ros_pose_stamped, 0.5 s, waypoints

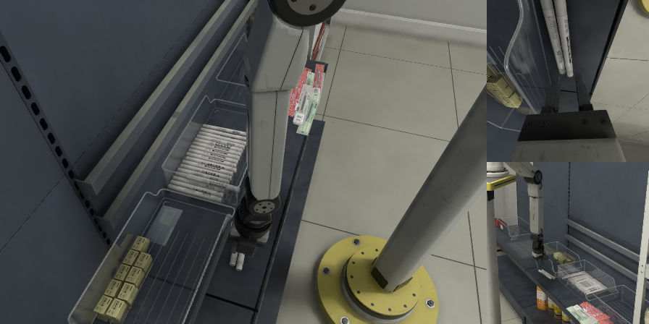R 407 -110 54, 14 -6 -99, -79 60 -15, 24. Camera 574 198 719, -31 -58 -75, -89 46 1
pose: {position: {x: 0.4065, y: -0.1100, z: 0.0544}, orientation: {x: -0.444, y: 0.893, z: -0.057, w: 0.052}}
gripper: {position: 0.0241}

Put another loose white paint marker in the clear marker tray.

pose: {position: {x: 0.4154, y: -0.1155, z: 0.0346}, orientation: {x: -0.443, y: 0.893, z: -0.058, w: 0.053}}
gripper: {position: 0.0044}
